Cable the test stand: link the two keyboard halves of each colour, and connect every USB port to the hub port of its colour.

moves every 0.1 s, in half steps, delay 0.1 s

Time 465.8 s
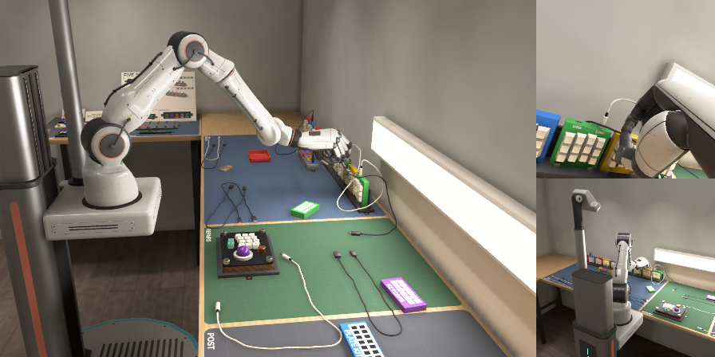C521 R567639658560579514580443482000t525557655i527573657m510564589r485561580l469559572e439536610

R485440524
R492432533
R499426540
R507422541
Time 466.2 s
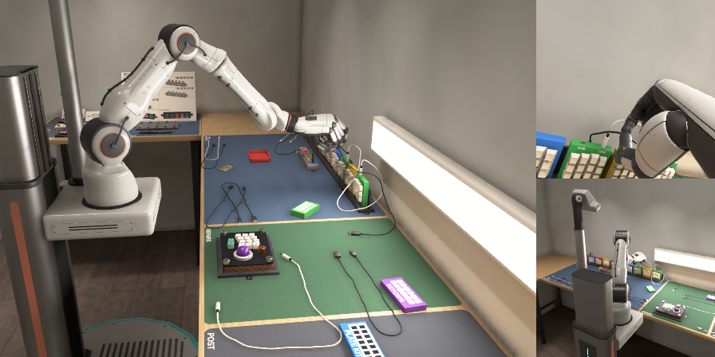C521 R564625664560579514580443482000t525557655i527573657m510564589r485561580l469559572e433531609

R510422537
R513426529
R514434518
R511448509
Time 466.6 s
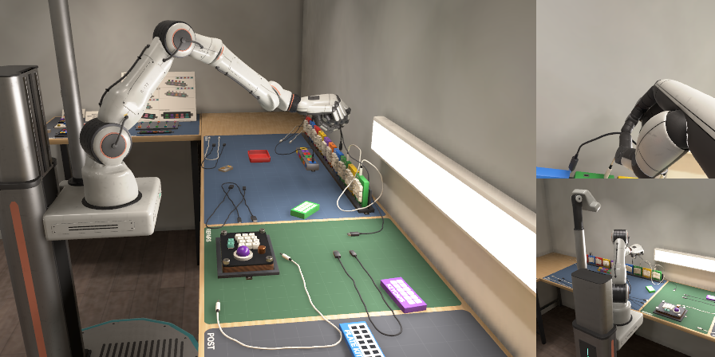C521 R567610672560579513580443482000t525557655i527573657m510564589r485561580l469559572e429528609

R502472502
hold
hold
hold
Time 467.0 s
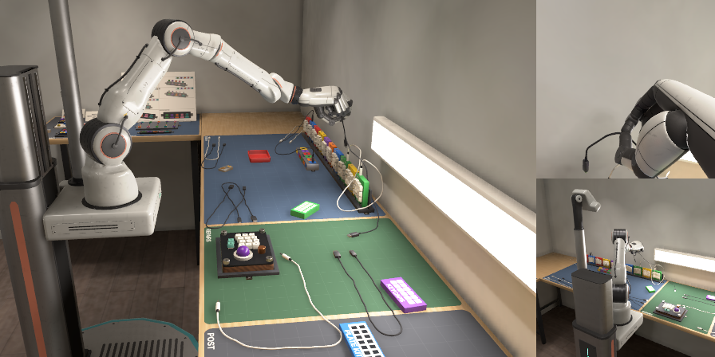C521 R568605673560579513580443482000t525557655i527573657m510564589r485561580l469559572e429527609

hold
hold
hold
hold
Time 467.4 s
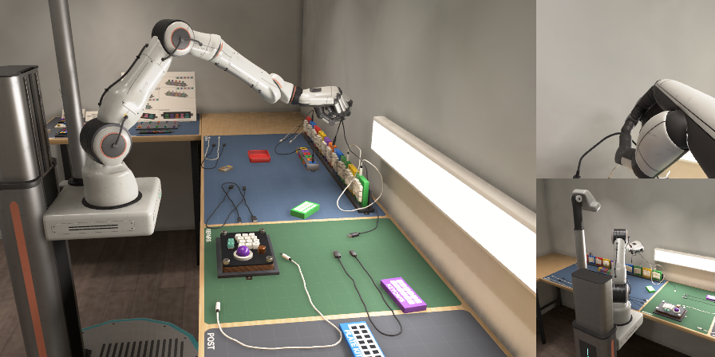C521 R568605673560579513580443482000t525557655i527573657m510564589r485561580l469559572e429527609

hold
hold
hold
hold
